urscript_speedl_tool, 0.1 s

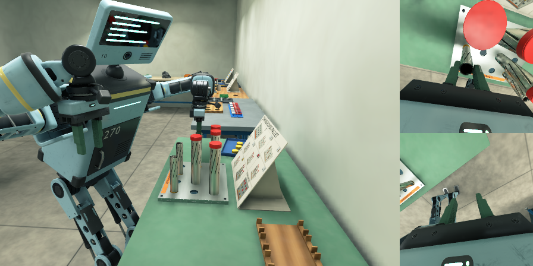R -274 226 608, 1 100 0, -40 0 -92, 44. L 1 352 1145, -2 100 0, -3 0 -100, 31. Base. Camera 542, 0 29 96, 100 -2 0

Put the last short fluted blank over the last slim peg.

speedl(in_tool([0.000, 0.000, 0.000, 0.00, 0.00, 0.00]), a=5) # right
rq_move(153) # right
speedl(in_tool([-0.002, 0.003, 0.075, 0.00, 0.00, 0.00]), a=5) # left
rq_move(255) # left
set_base([0.000, 0.000, 0.00])
